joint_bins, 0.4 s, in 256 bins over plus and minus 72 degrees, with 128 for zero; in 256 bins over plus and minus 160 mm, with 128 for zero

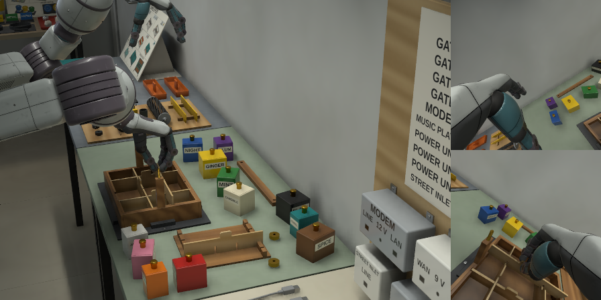R joints 142 28 -115 118 55 -70 100, 707 23 950, 9 -1 -100, 100 2 9, 0, tips 22 48 153, 33 69 154, 9 68 155. L joints 110 41 -35 99 56 -110 34, 784 275 1232, 0 0 -100, -100 0 0, 119, tips 22 14 152, 34 -129 154, 9 -130 154. Torso joints 376. Base. Camera 363 -1605 1708, 29 87 -40, 95 -32 -2

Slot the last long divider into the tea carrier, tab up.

126 125 125 127 125 127 130 0 128 128 128 128 128 128 128 128 128 128 128 128 128 128 128 128 255 128 128 128 128 128 128 128 128 128 128 128 128 128
